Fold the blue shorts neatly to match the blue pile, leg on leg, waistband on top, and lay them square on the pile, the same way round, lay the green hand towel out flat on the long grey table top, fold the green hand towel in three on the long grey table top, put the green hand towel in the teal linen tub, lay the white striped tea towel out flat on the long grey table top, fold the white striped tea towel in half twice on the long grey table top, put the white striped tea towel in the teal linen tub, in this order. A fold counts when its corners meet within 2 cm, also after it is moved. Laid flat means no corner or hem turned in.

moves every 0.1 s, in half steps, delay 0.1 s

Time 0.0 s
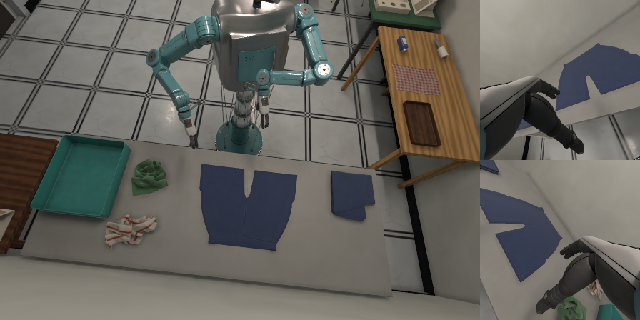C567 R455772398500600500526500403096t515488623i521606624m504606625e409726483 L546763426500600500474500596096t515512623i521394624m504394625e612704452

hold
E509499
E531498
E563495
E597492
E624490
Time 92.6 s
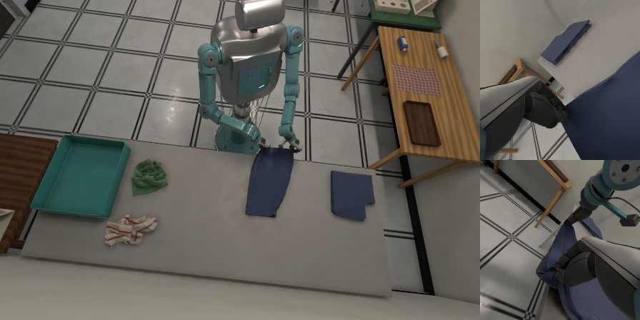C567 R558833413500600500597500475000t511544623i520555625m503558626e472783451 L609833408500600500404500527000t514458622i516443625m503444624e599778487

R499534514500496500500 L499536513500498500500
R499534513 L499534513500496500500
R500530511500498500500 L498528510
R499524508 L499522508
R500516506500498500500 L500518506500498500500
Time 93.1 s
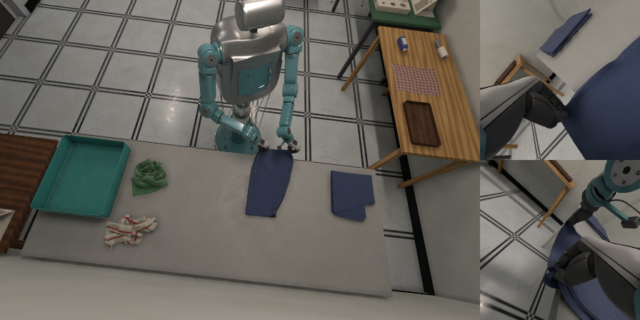C567 R558843416500600500597500477000t511544623i520555625m503558625e472785453 L609842412500600501403500525000t514458622i517443625m503444624e597780489

R500510504
hold
hold
hold
hold
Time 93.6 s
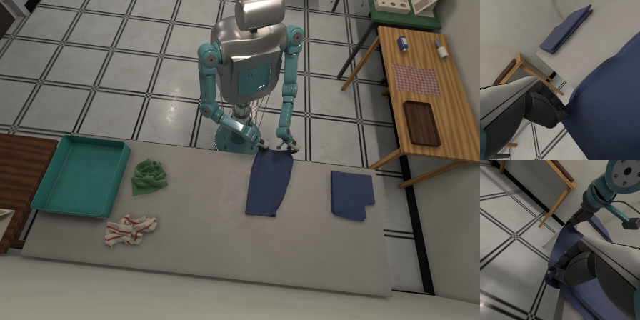C567 R558845417500600500598500478000t511544623i520555625m503558625e472785454 L609845413500600501403500524000t514458622i517443625m503444624e597780489

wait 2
R498500499
Rt507522489i500484493m501490495 L502500501t504477489i503519492m501507497
R497500501t506509496i500493497m501494497 L504500500t504483493i503515494m501505498
R497500501t504495501i500502500m501499499 L504500500t502498499i504506498m501500500
R496500500t504489502i499506501m500503500 L507500498498500499500t501508502i503497500m500496501
R496500500t504491502m500502500 L507500498t500509502i502497501
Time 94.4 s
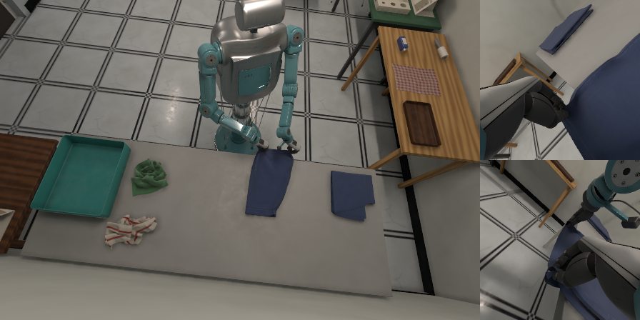C567 R558845417500600500598500478002t513540623i521556625m504557625e472785454 L610845413500600500403500524001t516459623i520444625m504443625e597780489

R496500500t502489501i500508501m500506501 L506500500t499513502i502492501m500493501
R496498500t500497500i500503500m500502500 L506500500t500505500i501496500m500498500
R496498500t500495500i500505500m500506500 L506500500t500506500i500494500m500495500
R494500500t500499500i500501500m500502500 L504500500t500501500i500499500m500499500
R493500502t500494500i500506500m500506500 L504498500t500506500i500494500m500494500
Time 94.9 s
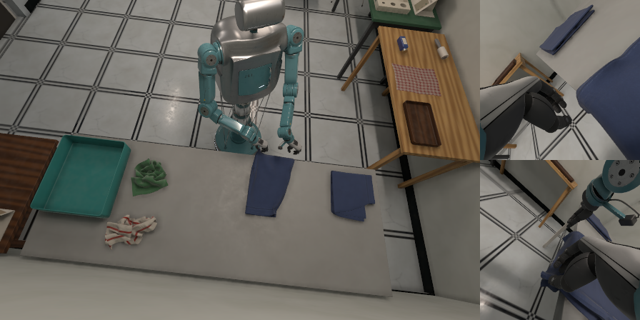C567 R557845417500600500598500478018t515530624i521563626m504563625e471785454 L611845412500600500403500524018t515470624i521437625m504437625e598780490

R493498502t500498500i500502500m500502500 L504498500t500502500i500498500m500498500
R496498500t500493500i500506500m500506500 L504498500t500506500i500493500m500493500
R496498500t500499500i500501500m500501500 L504498500t500501500i500498500m500498500
R494496500500502500500t500494500i500506500m500506500 L504496500500502500500t500507500i500494500m500494500
R493492502t500499500i500501500m500502500 L504492500500504500500t500502500i500499500m500499500
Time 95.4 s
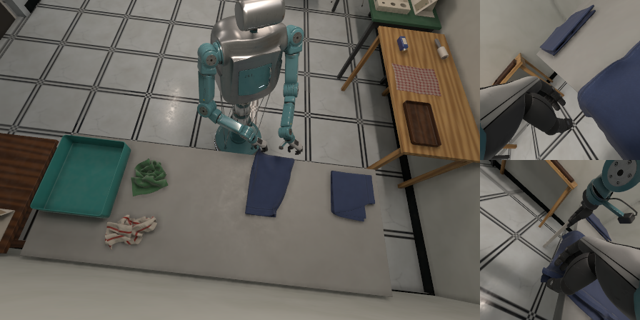C567 R555844418500600500598500478030t515524625i521569626m504569625e469785454 L613844412500600500403500524031t515476624i521430626m504430626e599780490

R494486504500504500500t500493500i500506500m500507500 L504488501500506500500t500507500i500494500m500494500
R494480504500508500500t500498500i500501500m500501500 L503482503500508500500t500502500i500499500m500498500
R492476503500510500500t500493500i500506500m500506500 L503476503500512500500t500507500i500494500m500493500e524504516
R492472503500510500500t500499500i500501500m500501500 L503472503500514500500t500501500i500499500m500499500
R493468506500512500500t500494500i500506500m500506500 L503466503500516500500t500506500i500493500m500494500
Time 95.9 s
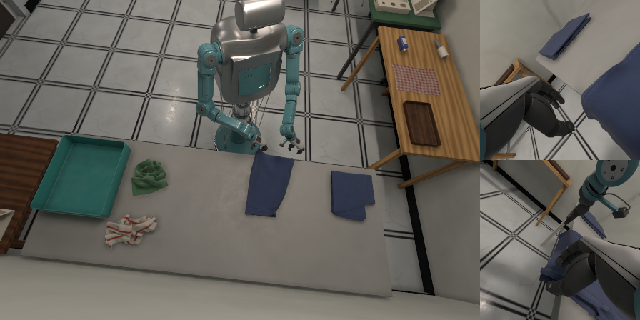C567 R553840418500600500596500473041t515519625i521574626m504575625e466785456 L614840413500600500405501530042t515482624i521425626m504425626e602781492

R493464506500514500500t500499500i500501500m500501500 L503464503500518500500t500501500i500498500m500499500
R493460506500514500500t500494500i500507500m500506500 L504460506500520500500t500507500i500493500m500494500
R493458506500514500500t500499500i500502500m500501500 L504460506500520500500t501502500i500499500m500499500
R493460506500514500500t500493500i500506500m500506500 L502460505500518500500t501507500i500494500m500494500
R493464506502514501500t500498500i500501500m500502500 L503462503502518501500t500502500i500499500m500498500
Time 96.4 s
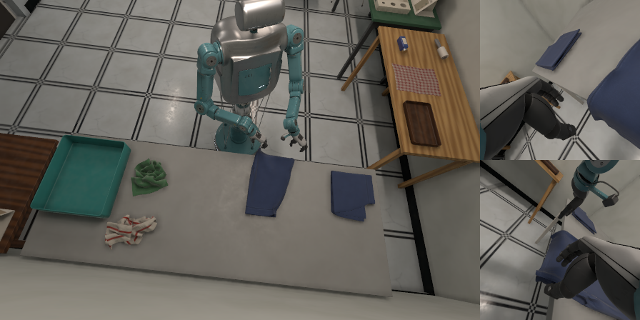C567 R551830420500600500592500462053t515513625i521581626m504581626e464786460 L614830414500600499411501546055t515488624i522418626m504419626e609781498

R495470507502512501500t500493500i500506500m500507500 L503470503502514501500t500507500i500493500m500493500
R497478503500508500500t500494500i500506500m500506500 L502478501500510500500
R497488501t500494500 L500488500500506500500
hold
L500498500
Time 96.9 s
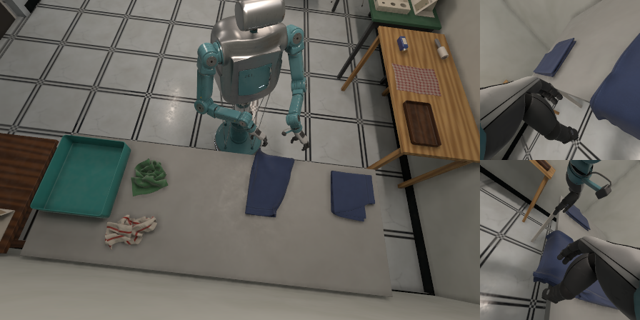C567 R550823421500600500589500454069t515505625i521588626m504589626e464787462 L615823415500600500417500556069t515495625i522411626m504411626e613781500

hold
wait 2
B500504496
B498514486
B495527474
B493539464
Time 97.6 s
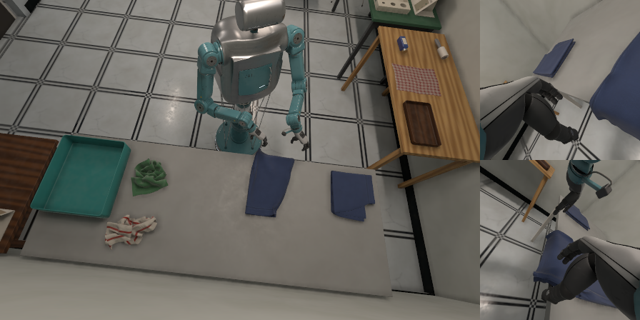C567 R550823421500600500588500453070t515504625i521589626m504589625e465787464 L615823414500600500417500556069t515495625i522411626m504411626e615781499

B493548455
B492556448
B492561443
B491564440
B491564440
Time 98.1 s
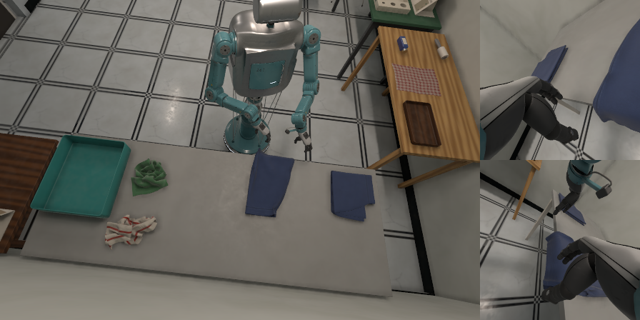C567 R557823430501600500580500439070t515504625i521589626m504589625e481787488 L620823413500600500427500569069t515495625i522411626m504411626e635781497

B491562442
B492557446
B493550452
B494541460
B495531470
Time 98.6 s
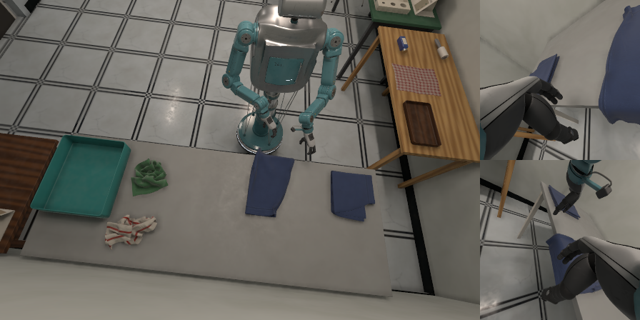C567 R570823441500600500563500423070t515504625i521589626m504589625e506787512 L627823410500600500445500584069t515495625i522411626m504411626e658781489

B497519482
B499508493
hold
hold
hold
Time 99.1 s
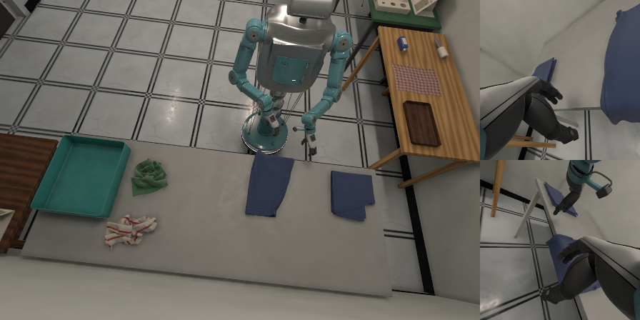C567 R573823443500600500558500419070t515504625i521589626m504589625e514787518 L628823408500600500451500587069t515495625i522411626m504411626e665781485

hold
hold
hold
hold
Re474488482
Re451474464
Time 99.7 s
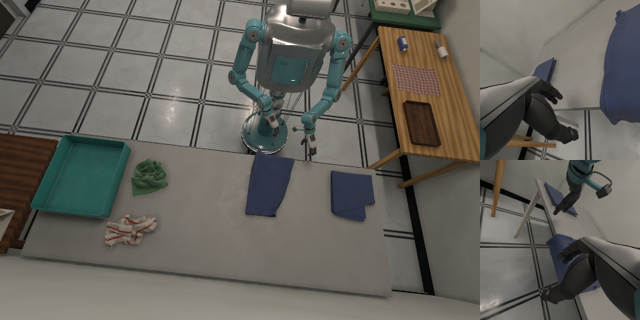C567 R573823443500600500558500419070t515504625i521589626m504589625e514787518 L628823409500600500451500587069t515495625i522411626m504411626e665781485

Re442466455
R500500500e448464453
Re453460452
Re458458454
Re464456453
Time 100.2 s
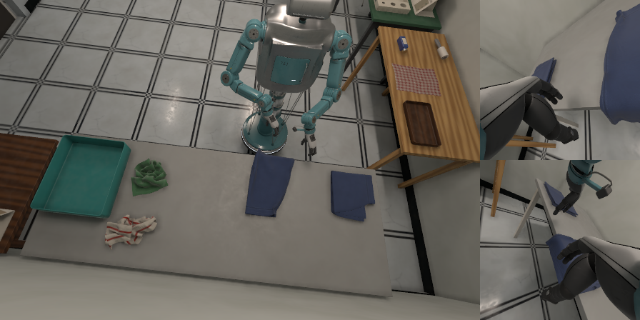C567 R573823443500600500558500419070t515504625i521589626m504589625e501779507 L628823409500600500451500587069t515495625i522411626m504411626e665781485

Re470462461 L500500500498500500500
R498500500494504501500 L498500504494502501500
R496500500488506501500 L495500509488506501500
R494500501482510500500 L491500515482508502500
R492498497476512500500 L491500517478510500500
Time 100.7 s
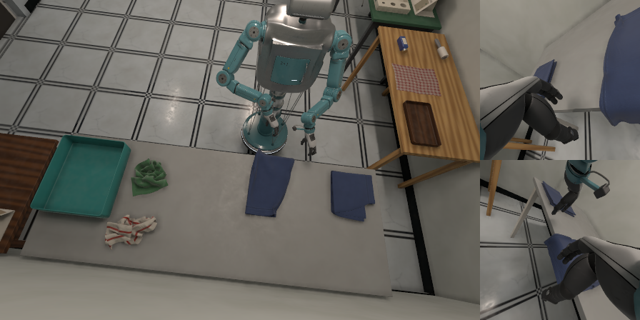C567 R573823443500600497557498418070t515504625i521589626m504589625e495773501 L628823409500600497452503587069t515495625i522411626m504411626e666782487

R492500497472514501500e501518536 L489500517474512500500
R490500497472514501500 L488500519470514501500
R490500499470516499500 L488502521470514501500
R490500499470516499500 L488502521470512499500
R492502497470514499500 L488500519470512499500
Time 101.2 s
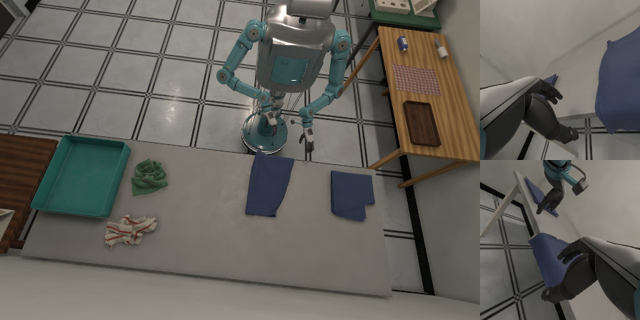C567 R570823441498596472546476414070t515504625i521589626m504589625e496777512 L625823413497596472462525589069t515495625i522411626m504411626e672785497

R489502495470514497500 L488500519470512497500
R490502497470514497500 L488502519470512497500
R490500497470514497500 L488504519472512497500e512500523
R490500497467514495500 L488504519472512497500e512500519
R490502497467514495500 L487502517469510495500e506502518
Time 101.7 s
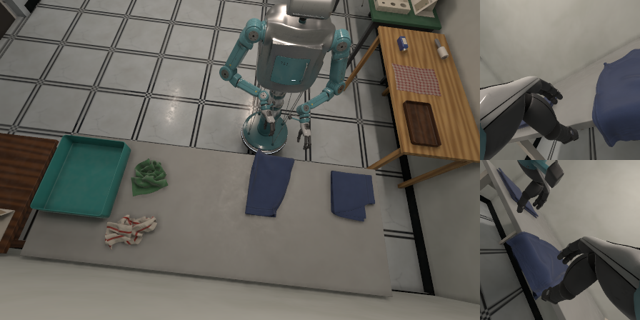C567 R567823440495585448533452419070t515504625i521589626m504589625e500783525 L621823417495585447473550582069t515495624i522411626m504411626e676786506

R490504497469514495500 L488504519469510495500
R490502497469512493500 L486502519469510495500
R489502495469510491500 L487502517469510493500
R489502495467510491500 L487502517469510493500
R489502495467510491500 L487504517469508493500
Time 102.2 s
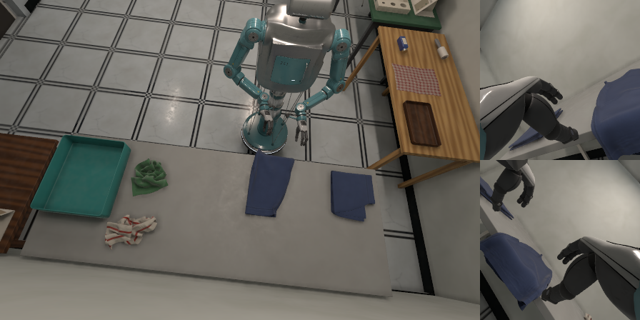C567 R564823438493568427521429432070t515504625i521589626m504589625e507786533 L618823421493567426483572567069t515495624i522411626m504411626e677786510

R491500495469510491500 L486504517469508493500
R491502495469508491500 L487502517469506491500
R489502495469508489500 L487502517471506491500
R489502495469508489500 L487502517471506491500
R491502495471506489500 L487504515471506491500
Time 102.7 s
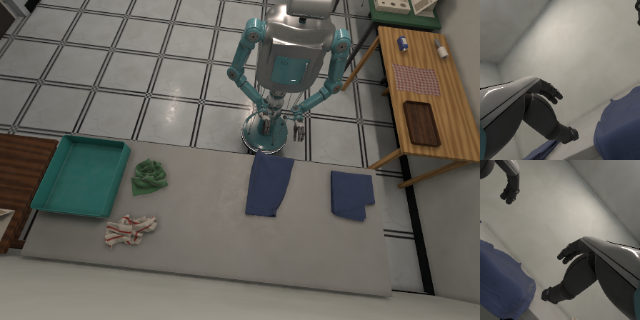C567 R562823436491545411509412454070t515504625i521589626m504589625e513788529 L614823426491545411493589546069t515495624i522411626m504411626e673788509

R491504495473504488500 L487504515473504492500
R491504495475504490500 L489502513475504492500
R494502497481504492500 L493502509479502494500
R496502498488502495500 L495502507486502495500
hold
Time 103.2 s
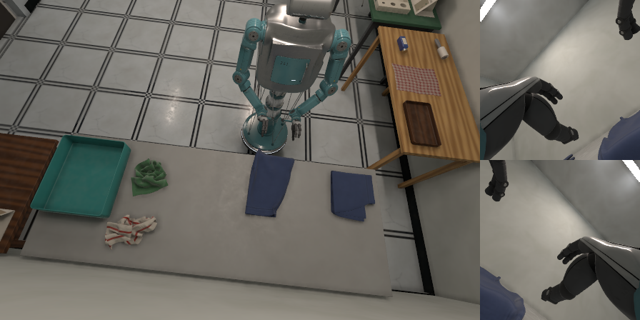C567 R559823435490523403499403477070t515504625i521589626m504589625e522789523 L611823429490523403501597523069t515495624i522411626m504411626e665789506

R500500498
hold
hold
R500502500 L500504500
R498512500e499508494 L500512500e500510498
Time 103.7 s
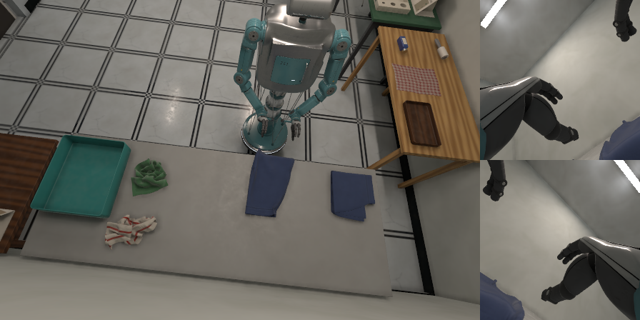C567 R559822435490521403498402479070t515504625i521589626m504589625e523789522 L611822429490521403502598521069t515495624i522411626m504411626e664789506

R500526500e497524490 L500524500e502524496
R500540500e497538490 L500540500e504538496
R500550500e501544490 L500552500e497544494
R500554500e505544489 L500554500e493546495
R500546500e501544492 L500546500e500544496
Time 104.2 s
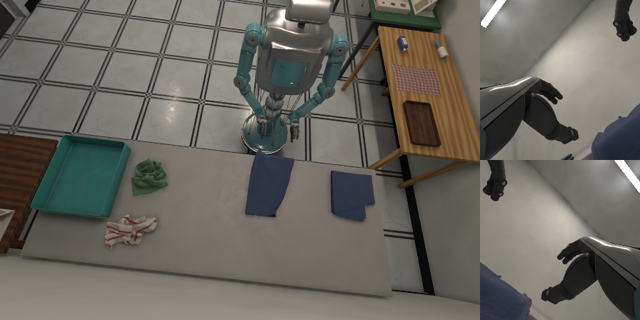C567 R559831435490521403498402479070t515504625i521589626m504589625e523796520 L611831430490521403502598521069t515495624i522411626m504411626e663796505

R500544500e497542494 L500544500e502544496
R500542500e496544496 L500542500e504542496
R500542500e496544496 L500542500e506542495
R500540500e494544497 L500540500e508544495
R500542500e493544495 L500542500e506544495
